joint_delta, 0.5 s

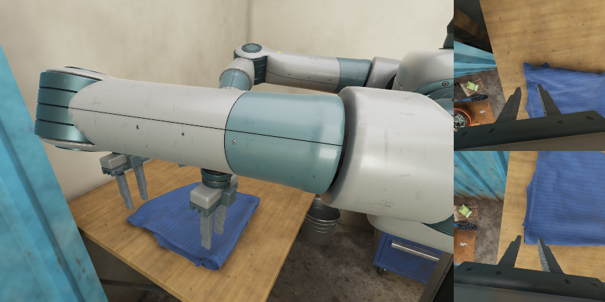R joints 99 -8 -110 105 -93 69 113, 434 155 100, 9 0 -100, 1 -100 0, 44. L joints 95 20 -114 67 -73 75 -136, 718 156 101, -9 0 -100, 1 -100 0, 44. Torso joints 720. Base. Camera 160 523 538, 48 -77 -41, -85 -53 -1

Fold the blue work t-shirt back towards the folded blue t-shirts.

R447514473486469449484500 L465483481486448448520500 T498 B500500500
